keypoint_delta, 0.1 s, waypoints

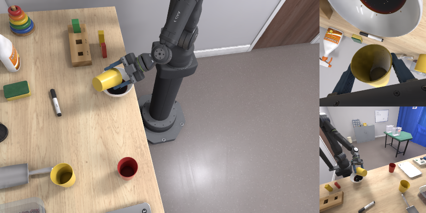R -86 823 559, -84 50 -21, 49 52 -70, 71. Camera 1867, 12 88 47, 99 -13 0

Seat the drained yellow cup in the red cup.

R501500501499481454498519545
